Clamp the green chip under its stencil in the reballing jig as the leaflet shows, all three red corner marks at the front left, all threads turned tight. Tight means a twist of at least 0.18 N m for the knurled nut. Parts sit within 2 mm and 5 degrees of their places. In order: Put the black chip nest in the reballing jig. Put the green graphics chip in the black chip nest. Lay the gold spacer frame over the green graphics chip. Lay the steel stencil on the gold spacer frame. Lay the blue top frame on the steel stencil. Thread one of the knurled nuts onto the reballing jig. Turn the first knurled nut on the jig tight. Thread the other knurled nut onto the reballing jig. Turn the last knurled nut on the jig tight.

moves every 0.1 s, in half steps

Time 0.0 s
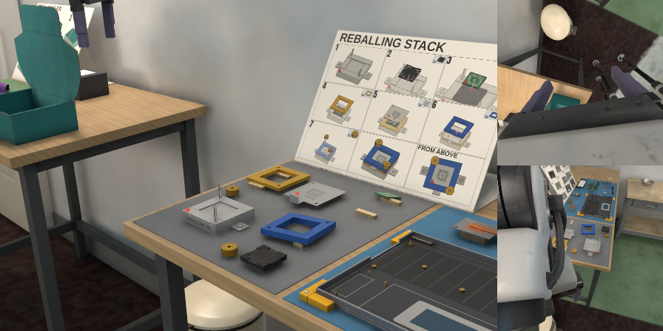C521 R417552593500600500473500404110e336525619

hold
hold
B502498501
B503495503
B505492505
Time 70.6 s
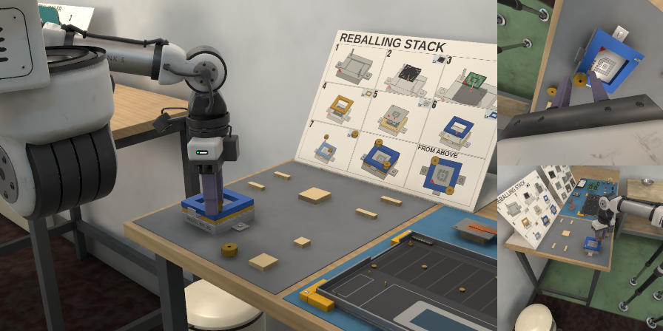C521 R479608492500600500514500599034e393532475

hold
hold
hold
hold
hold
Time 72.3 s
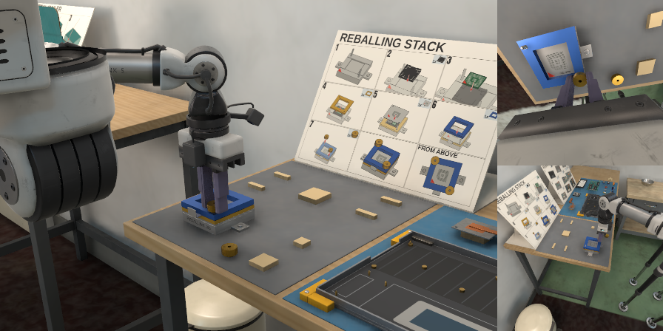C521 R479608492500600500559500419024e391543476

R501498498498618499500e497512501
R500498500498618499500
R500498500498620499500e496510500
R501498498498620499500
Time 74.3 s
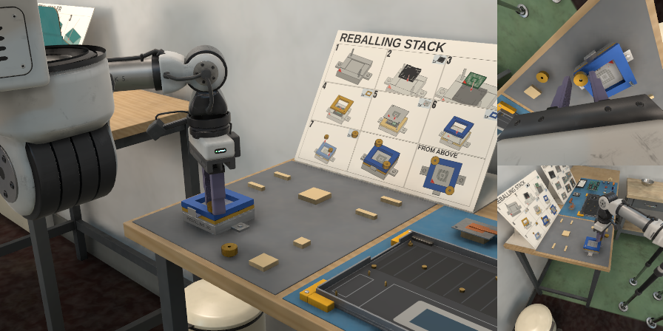C521 R479608492500600500469500595034e391552477

R500500500500454500500e496494498
R500500500500414500500
R500500500500394500500e501490498
R500500500500392500500
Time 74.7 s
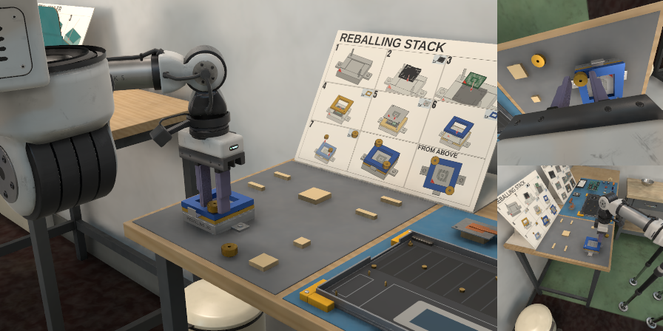C521 R479608492500600500424500565034e390551476

R500498500499392502500
R500498500499390502500e501488503
R500502500500390500500
R500502500502392501500e496490498
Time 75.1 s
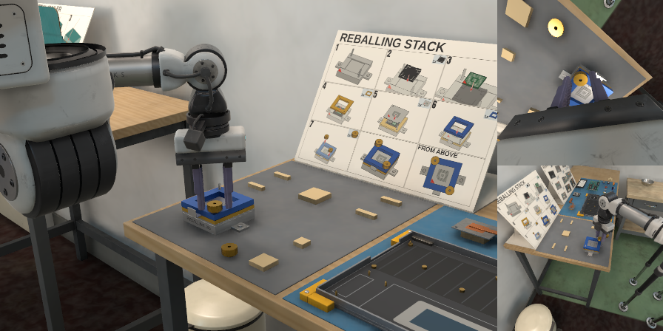C521 R479608492500600500401500488034e390549476

R498502499499392502500
R500498500499392502500e500486500
R500498500500392500500
R500500500500392500500e501486498
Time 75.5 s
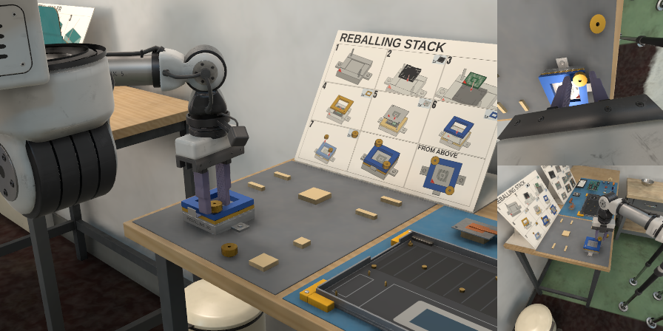C521 R479608492500600500440500420034e390547476

R500502500499390502500
R500500500499390502500
R500498500500392500500e501486498
R500500500500392500500
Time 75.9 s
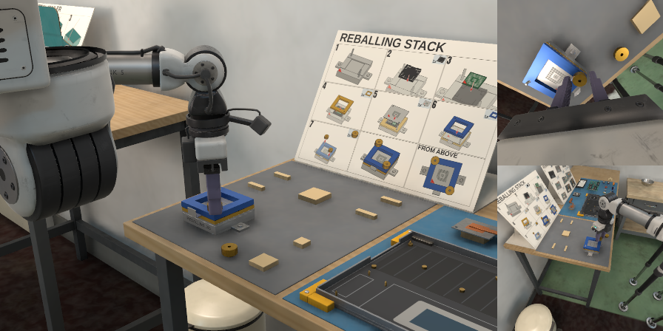C521 R479608492500600500519500402034e391544476

R500500500499392502500e504482500
R500500500499392502500
R500500500500390500500
R500500500500390500500e501486498
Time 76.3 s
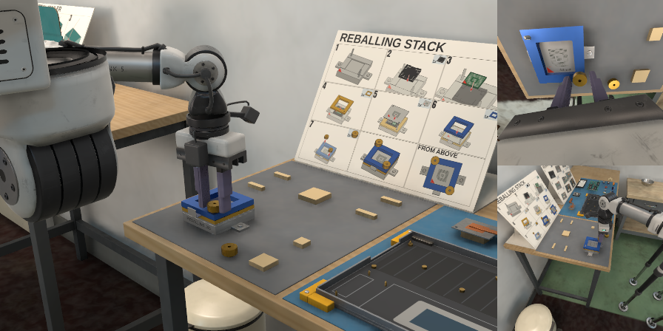C521 R479608492500600500585500447034e391542476

R500500500499392502500
R500500500500400500466
R500500500500436500500e501490498
hold
